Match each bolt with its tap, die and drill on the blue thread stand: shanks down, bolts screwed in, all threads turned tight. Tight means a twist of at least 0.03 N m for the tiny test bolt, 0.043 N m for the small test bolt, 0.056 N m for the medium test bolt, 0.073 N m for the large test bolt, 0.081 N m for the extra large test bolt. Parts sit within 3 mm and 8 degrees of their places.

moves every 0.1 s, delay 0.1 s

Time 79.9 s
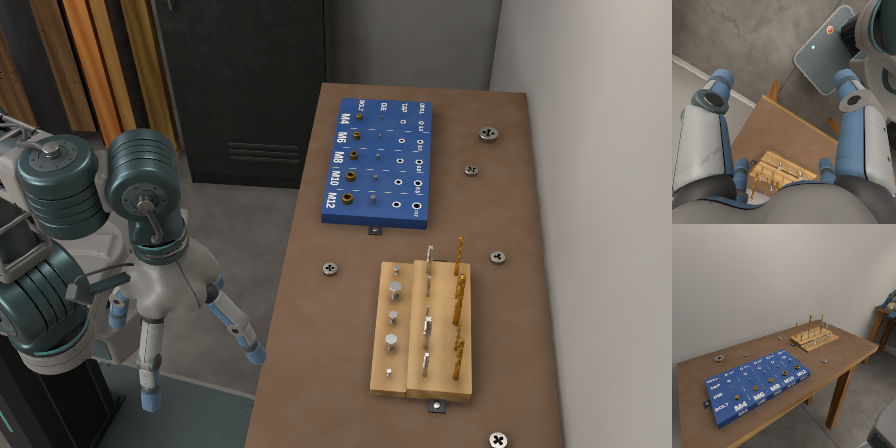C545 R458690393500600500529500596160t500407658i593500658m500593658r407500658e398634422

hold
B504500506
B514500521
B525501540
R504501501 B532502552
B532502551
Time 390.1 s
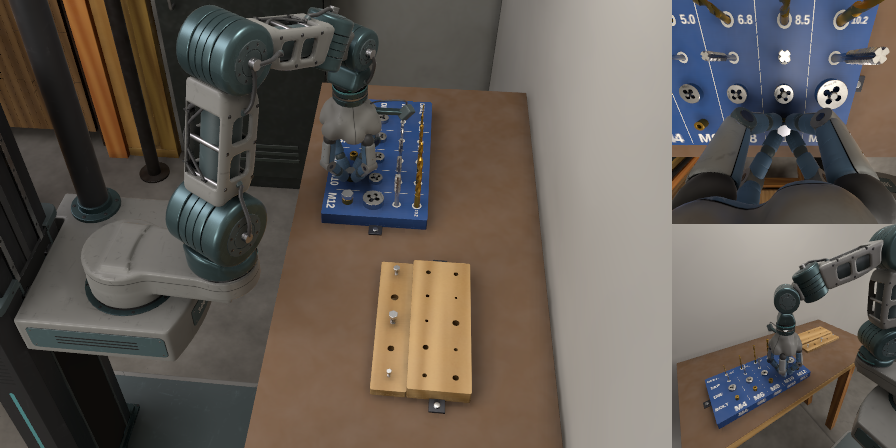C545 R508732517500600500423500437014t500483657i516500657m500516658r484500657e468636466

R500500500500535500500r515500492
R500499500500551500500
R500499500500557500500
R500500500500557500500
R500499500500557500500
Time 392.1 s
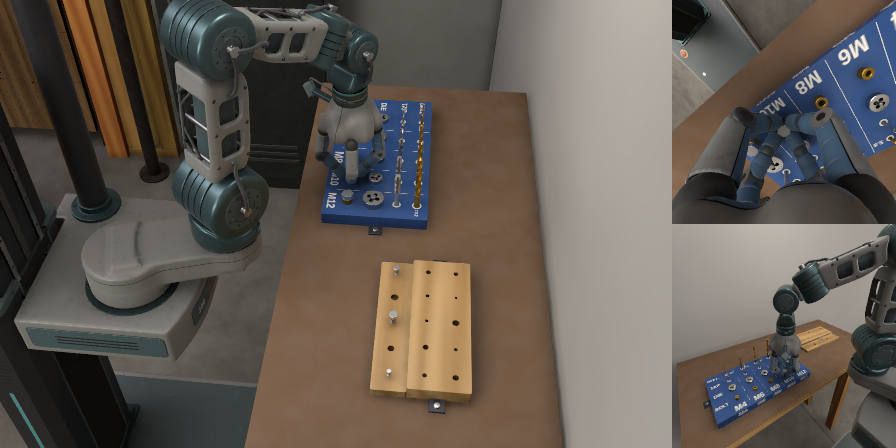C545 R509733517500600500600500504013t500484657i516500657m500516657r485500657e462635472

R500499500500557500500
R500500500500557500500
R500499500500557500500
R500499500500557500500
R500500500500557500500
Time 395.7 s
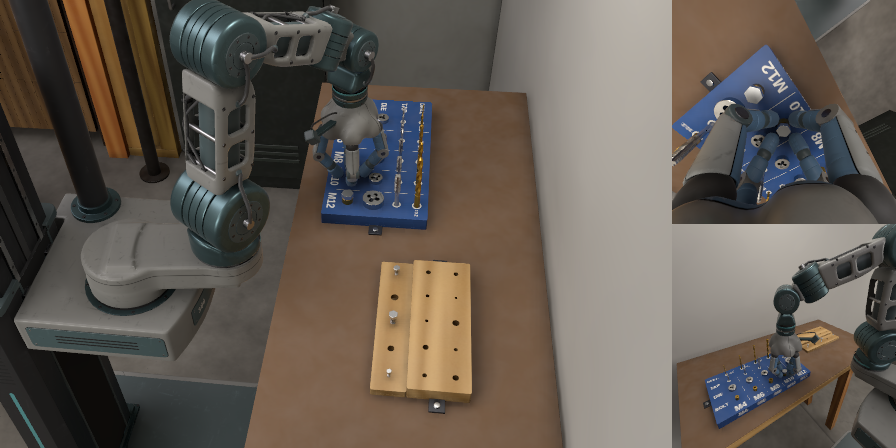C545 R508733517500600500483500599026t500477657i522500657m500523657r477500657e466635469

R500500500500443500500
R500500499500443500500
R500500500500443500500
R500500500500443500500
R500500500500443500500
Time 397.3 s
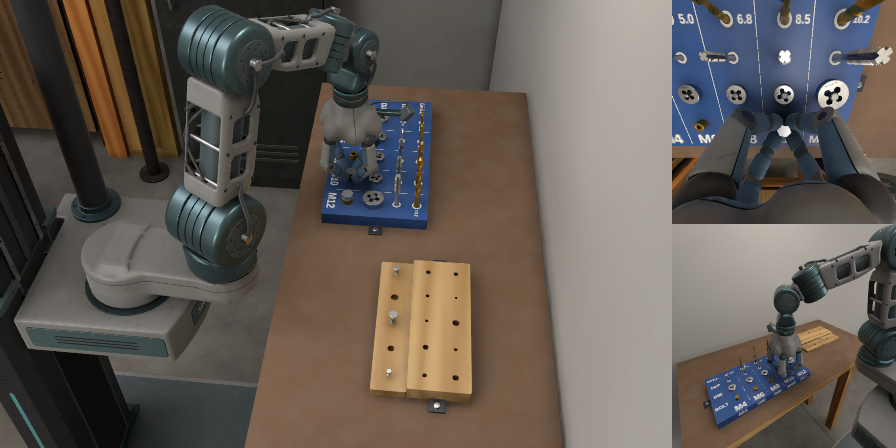C545 R509733518500600500423500437013t500484657i517500657m500516657r483500657e469636466

R499499500500551500500t500510495i485500492m500486493r514500492
R499500500500556500500t500511494i483500491m500485492r516500491
R499500500500557500500t500512493i482500489m500483490r517500490
R500499500500557500500t500513493i481500489m500482490r518500490
R499499500500557500500
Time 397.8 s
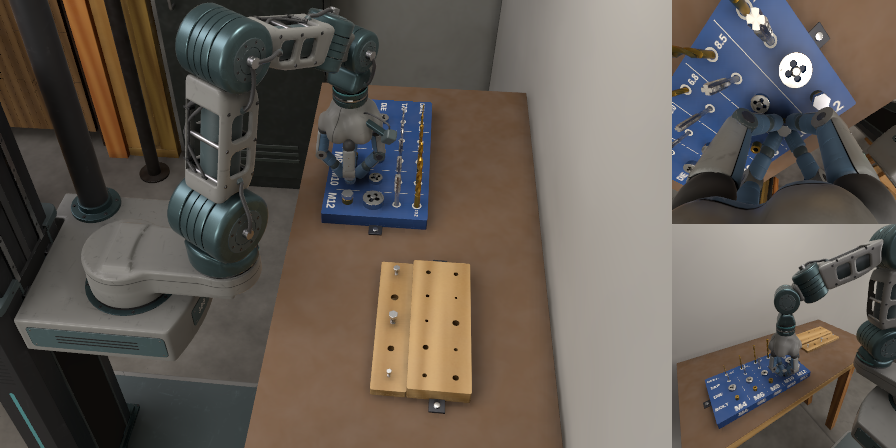C545 R509733517500600500401500516011t500485657i517500657m500516657r484500657e468636467

R499499500500558500500m500483490
R500499500500557500500
R500499500500557501500
R499499500500557501500
R499499500500557500500
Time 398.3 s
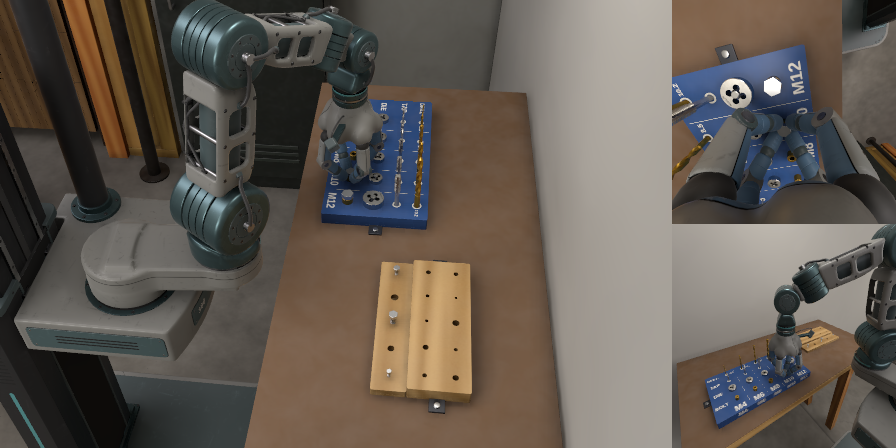C545 R509733517500600500465500594011t500485657i516500657m500515657r484500657e467635468

R499499500500557500500
R500499500500557500500
R500499500500557500500
R500499500500558500500
R500499500500558500500
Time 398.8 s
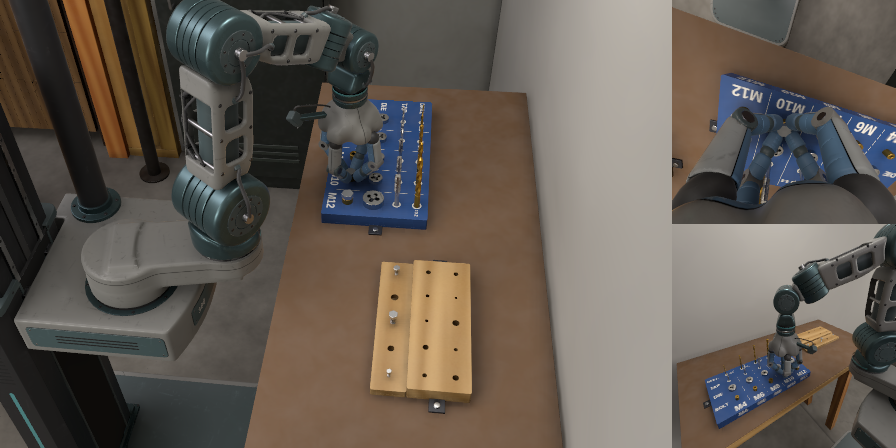C545 R509733517500600500555500584011t500485657i516500657m500516657r484500657e464635471

R500499500500557500500
R500499500500557500500
R500499500500557500500e496500503
R500499500500557500500
R500499500501557500500
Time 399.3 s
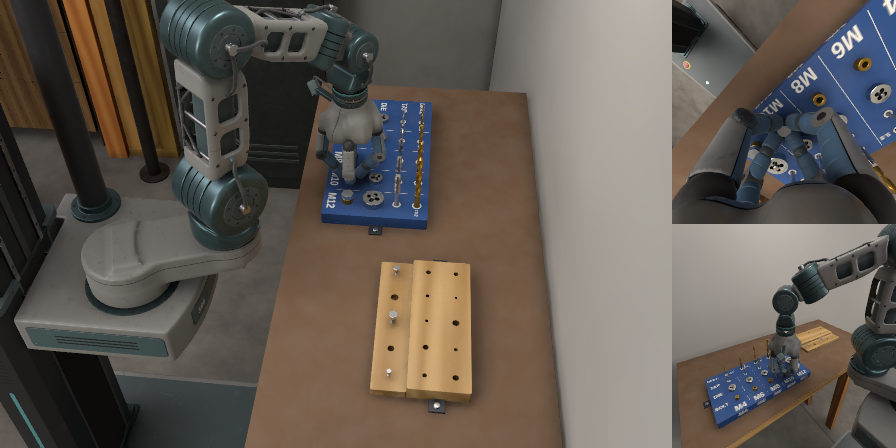C545 R508733517500600500599500483011t500485657i516500657m500516657r484500657e462634474

R500499500500557500500
R500499500500557500500
R500499500500557500500
R500499500500557500500
R500499500500557500500
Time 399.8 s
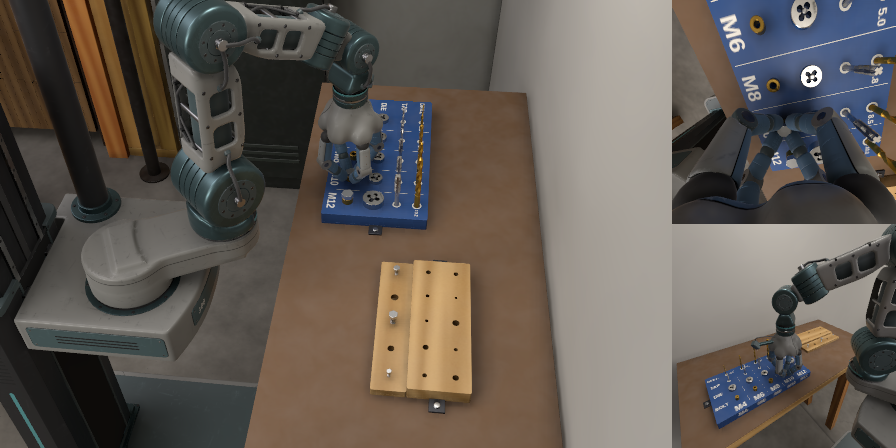C545 R508733517500600500535500406011t500485657i516500657m500516657r484500657e459634477

R500499500500557500500
R500499500500545500500t500506497i490500495m500491495r509500495
R500499500500523500500t500501500i499500500m500499500r499500500
Rt500498500i502500500m500502500r498500500
Rt500496500i504500500m500504500r496500500
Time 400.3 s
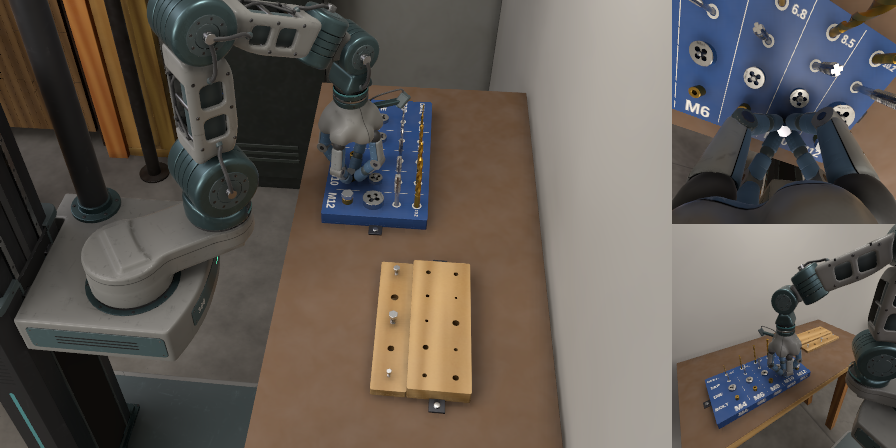C545 R509733518500600501455500411013t500484657i517500657m500516657r483500657e456634482

Rt500496499i504500499m500504499r496500499
Rr497500500
Rt500497500i502500500m500502500
Rm500502501
R500500499499487500500t500498501r499500501
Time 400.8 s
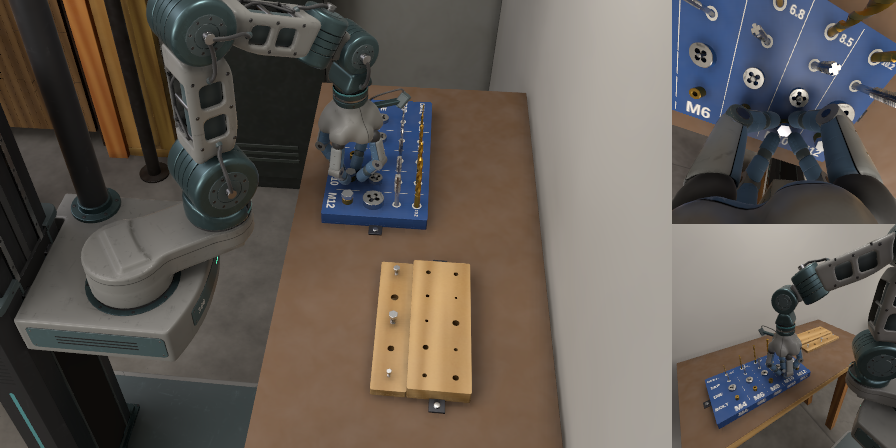C545 R508733518500600501455500411023t500479657i522500657m500521656r478500657e456634482

R500500499500465500500
R500500500500449500500
R500500500500444499500m500501500
R499500500500443500500
R500500500500443500500
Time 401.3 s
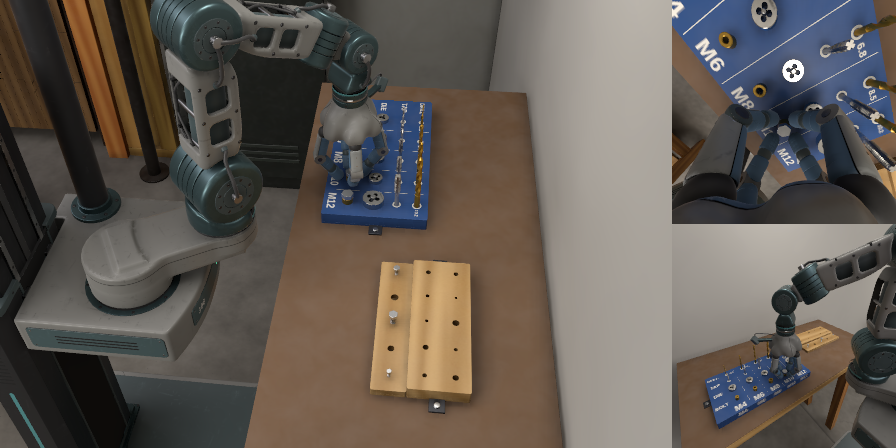C545 R509733518500600500517500401026t500477658i522500657m500522657r477500658e458634479

R500500500500443500500i501500501
R500500500500443500500
R500499499500443500500
R500499499500443500500
R500500500500443500500
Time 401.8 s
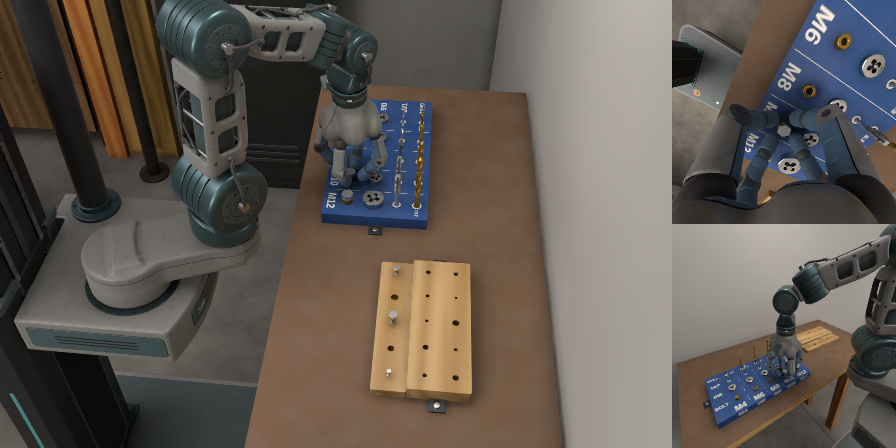C545 R508733517501600500597499476026t500477658i523500658m500523657r477500658e461634474

R500500500500443500500
R500500500500443501500t500505500i494500500m500496500r506500500
R500500500500443500500
R500500500500456500500t500505500i494500500m500496501r506500500
R500500500500478500500t500506499i494500499m500495500r506500499
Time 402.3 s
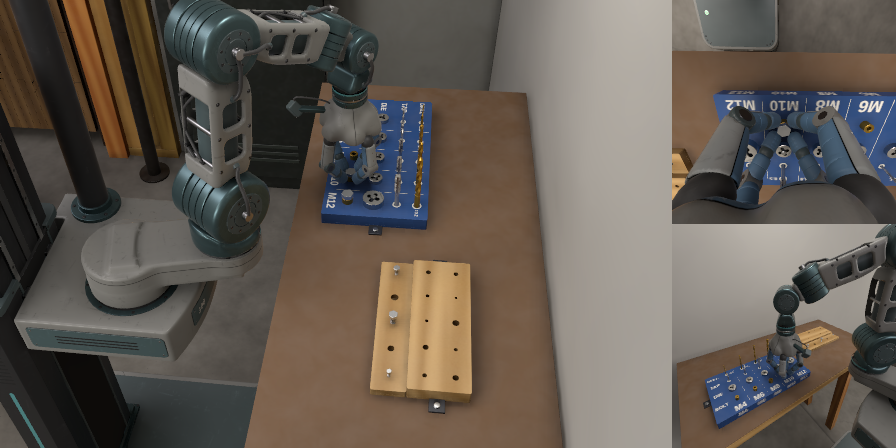C545 R508733517500600500571500570019t500481658i519500658m500520657r482500658e464635471

Rt500501500i494500500m500495500r501500500
Rt500501499i497500499m500498499r503500499
Rt500506497i491500495m500491496r510500495
R500500500500500500500t500511495i484500491m500485492r517500491
Rt500510495i485500492m500486493r516500492
R500499500500512500500
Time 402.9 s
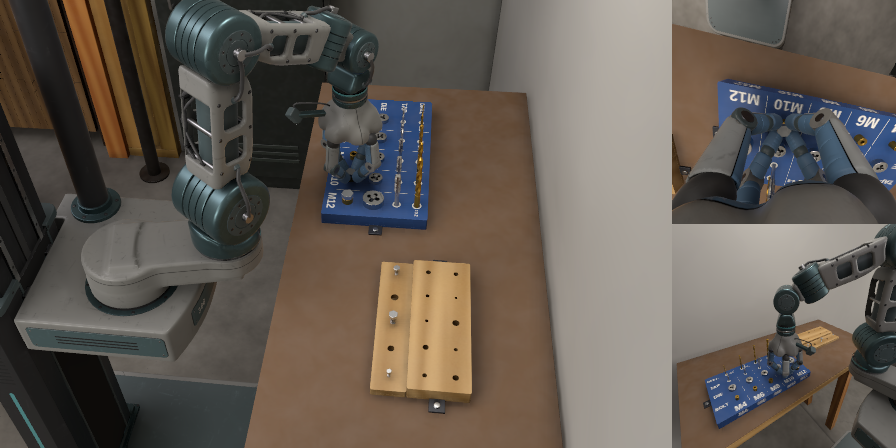C545 R508733517500600500563500578014t500484657i515500658m500517658r484500658e464635471

R500499500500535500500
R500499500500551500500i485500492m500486493r516500492e498499502
R500499500500556500500t500510494i483500490m500484491r518500490
R500499500500557500500t500512494i481500489m500482490r520500489
R500499500500557500500m500481489r520500488
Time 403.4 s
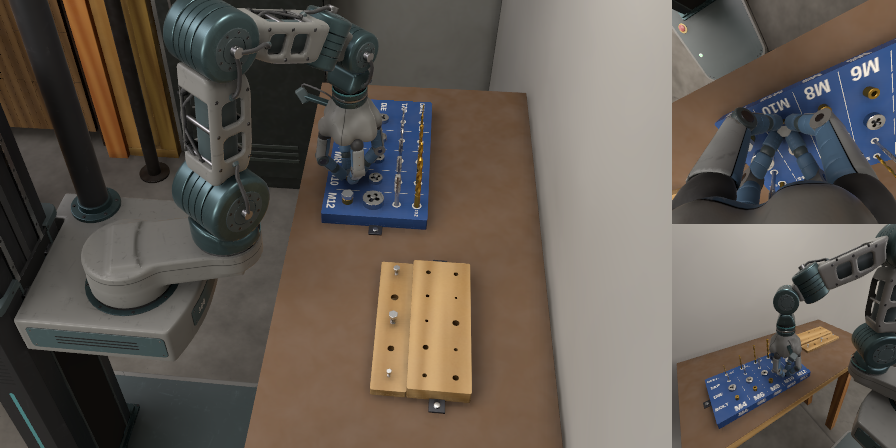C545 R508733517500600500599500515013t500484657i515500658m500517657r484500658e463635472

R500499500500557500500
R500499499500557500500
R500499500500557500500
R500499500500556500500
R500499499500556500500
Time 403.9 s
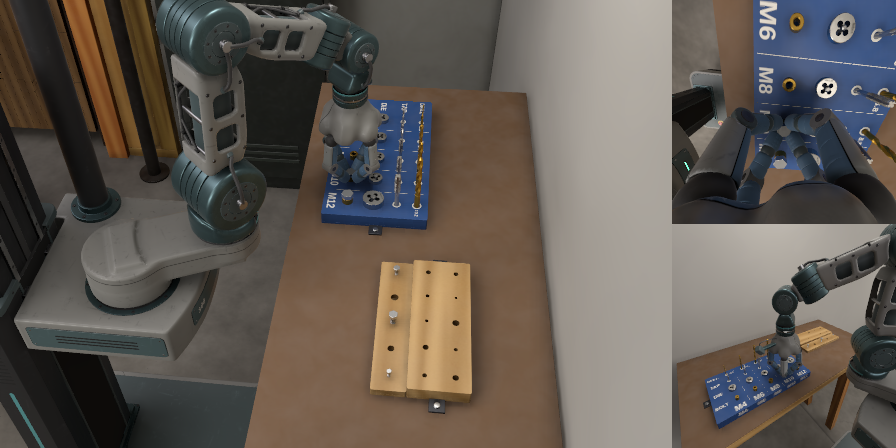C545 R508733518500600500563500422013t500484657i515500657m500516657r485500657e460634476

R500499499500557500500
R499499500500545500500
R499499500500523500500
hold
R500499499r519499490
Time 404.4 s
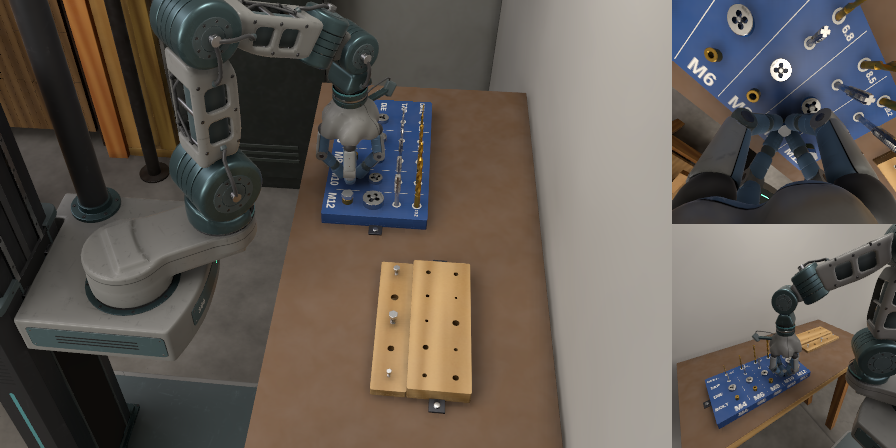C545 R508733518500600500497500400013t500484657i516500658m500517657r485500657e457634479

Rr519499490
Rr519499490
Rt500509496i485499492m500486493r514499493
Rt500503499i495500498m500495498r505500498
Rt500499500i501500500m500501500r499500500
Rt500497500i503500500m500503500r497500500
Rt500495499i505500499m500505499r495500499
Rt500495499i506500499m500506499r493500499
Rt500496500i504500500m500503500r495500500
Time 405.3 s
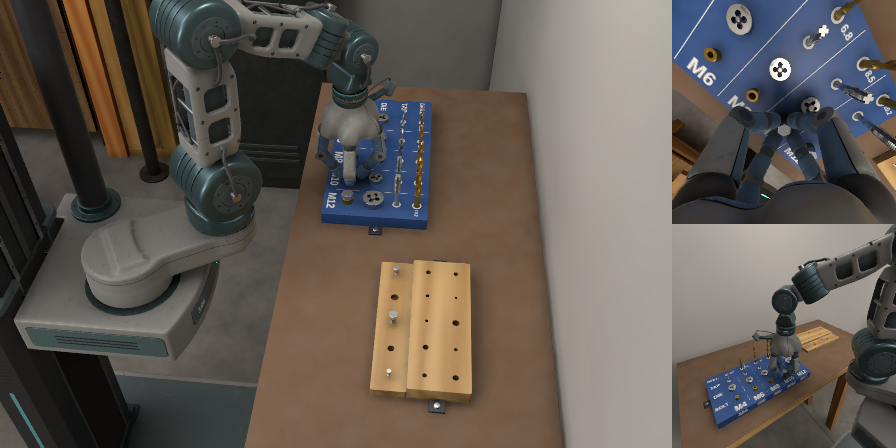C545 R508733517500600500497500400020t500481657i519500658m500519657r482500658e457634479

Ri502500500
hold
hold
R500492500
R500484499i499500500r501500500
R501477494500498500500t500505498i492500497m500493497r508500497
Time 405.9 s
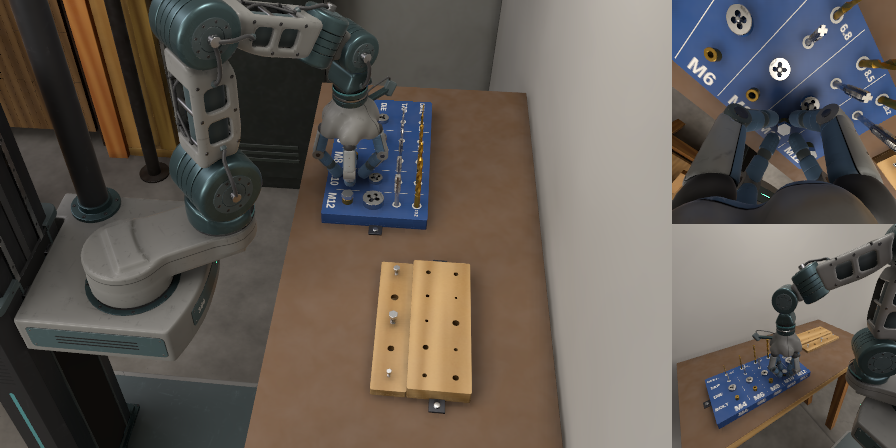C545 R508732517500600500497500400027t500477657i523500657m500523657r477500657e457634479

R503475485500496500500t500501500i499500500m500499500r501500500
R506479470500493500500t500506498i490500496m500490496r510500496
R509485457500491500500t500498501i502500501m500502501r498500501
R510491450500489500500t500499501i503500501r497500501
R511496449499488500500e496502475
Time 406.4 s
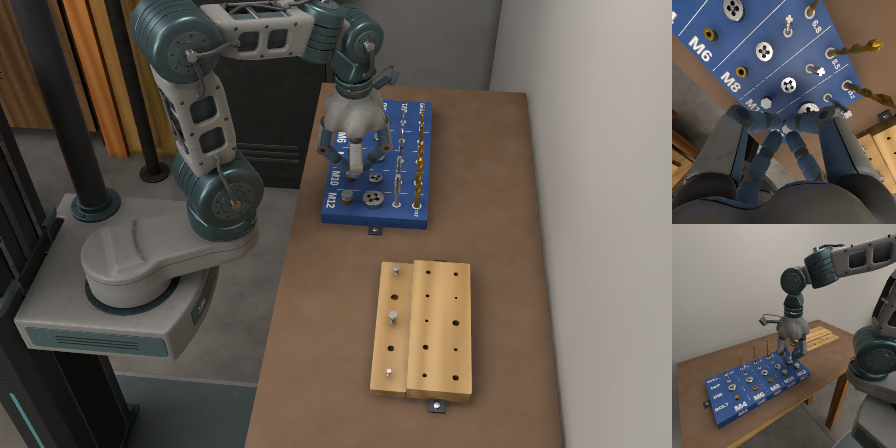C545 R511721506500600501506501400016t500481656i516500655m500516655r484500655e451635470

R510499449499486500500
R510500449499485500500
R510500449500485500500m500501501
R511502449500485500500
R511503449499486500500
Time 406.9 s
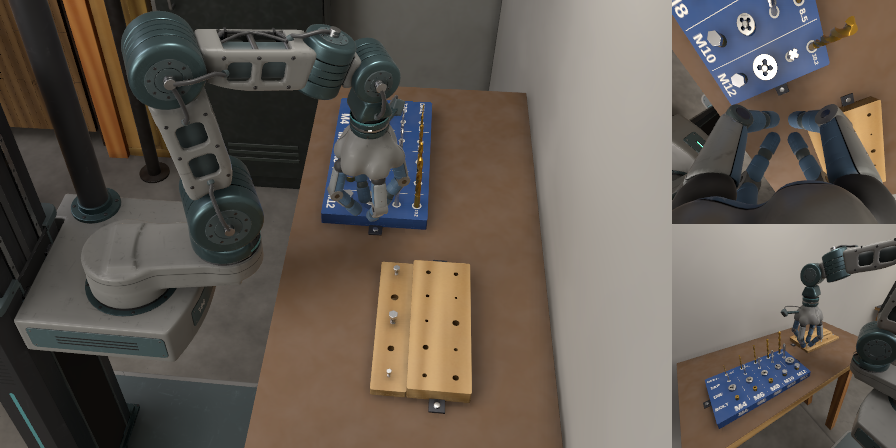C545 R516720479500600501531500405023t500479657i521500657m500521657r479500657e450635458

R511504450499486500500
R510505450499486500500
R510507449500487500500
R510511451500488500500
R509515455499490500500
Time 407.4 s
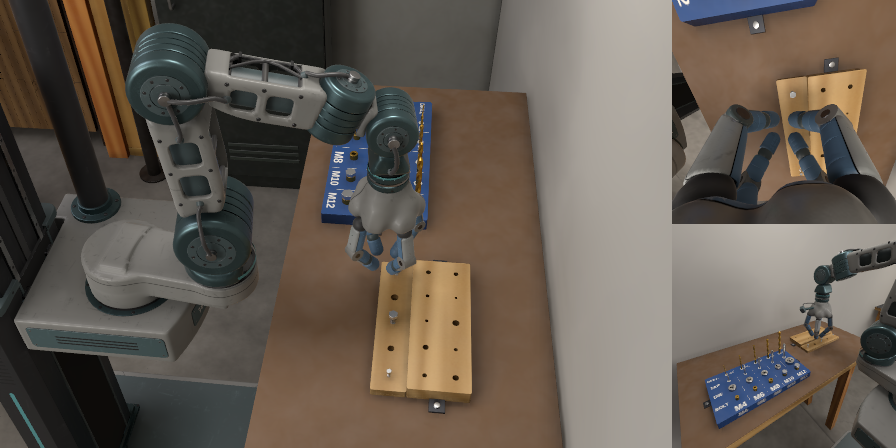C545 R522722452500600501554501416024t500479657i521500657m500522658r479500657e454635450

R507521467499493499500
R504525481499495499500
R501522493
R500516499
R500508501
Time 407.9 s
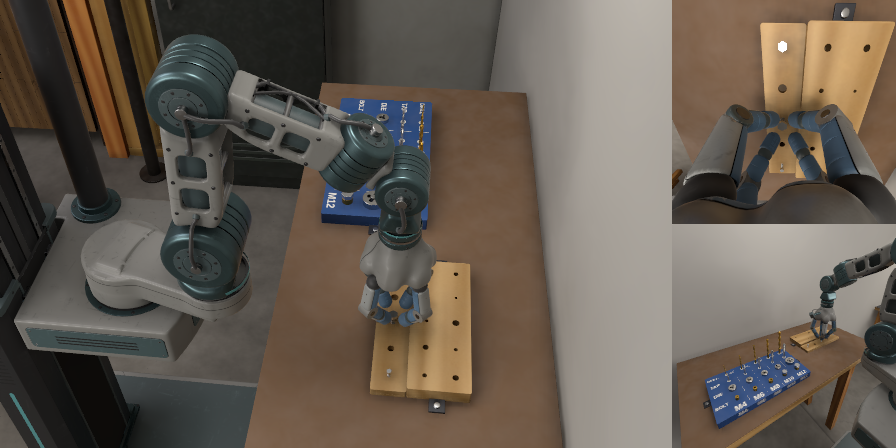C545 R525732437500600500564500423024t500479657i521500657m500522658r479500657e462635444

hold
hold
hold
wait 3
R498499499
Rt500505500i496500501m500495500r504500501
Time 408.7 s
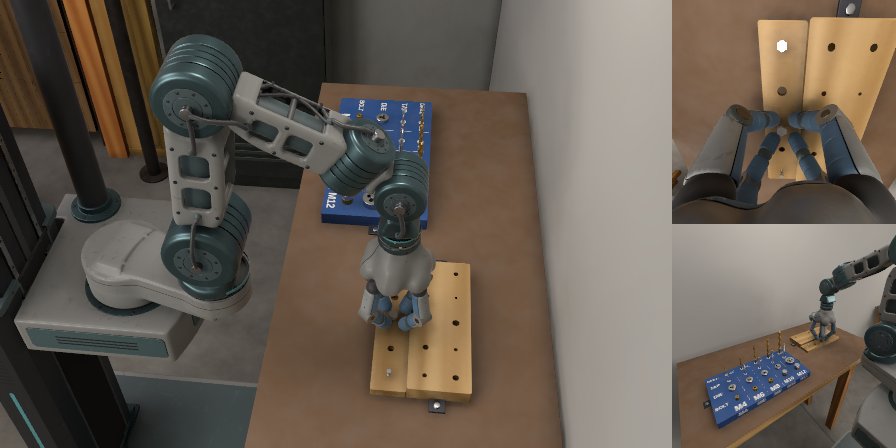C545 R525735437500600500564500423024t500479657i521500657m500522658r479500657e463635444

hold
R499500500t500505500i496500500m500494500r504500500
Rt500505500i494500500m500494500r506500500
Rt500505500i494500500m500494500r506500500
Rt500503500m500494500
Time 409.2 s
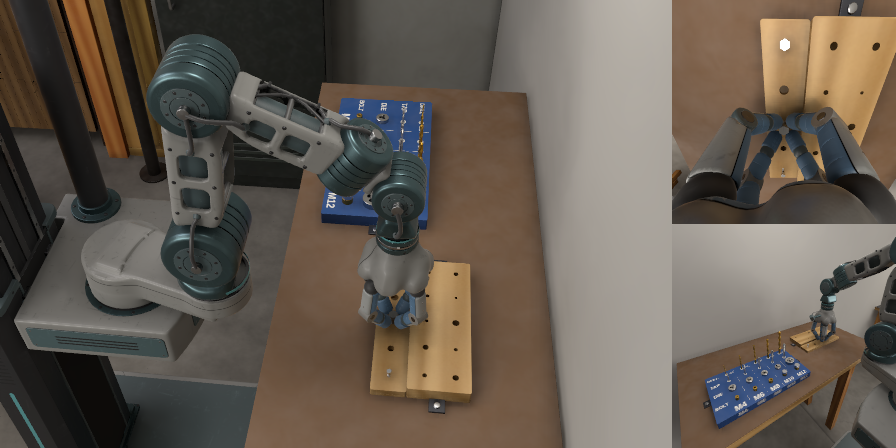C545 R525735437500600500564500423012t500484658i517500658m500516658r484500658e462635444

Rt500502499i496500498m500495498r504500498
Rt500505497i492500495m500491495r508500495
Rt500508495i487500492m500487492r513500492
Rt500508495m500487492
hold
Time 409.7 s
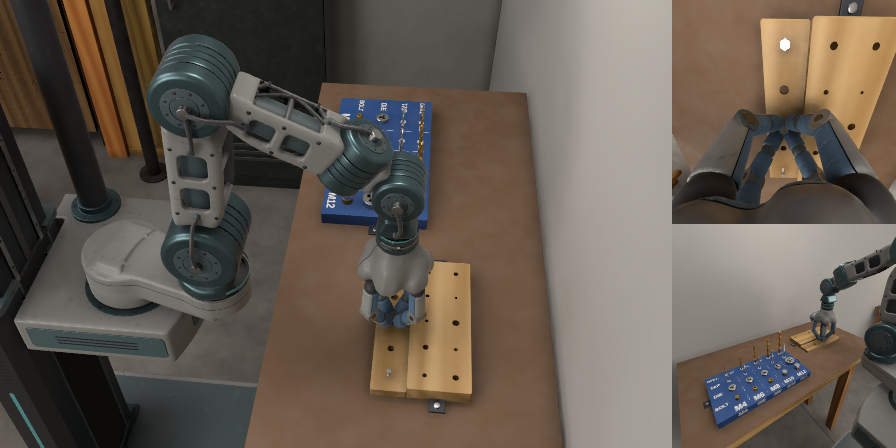C545 R525735437500600500564500423009t500486657i514500658m500514658r486500658e462635444

hold
hold
R500492500
R500483503500498500500
R498476515500493500500
R495475529500487500500
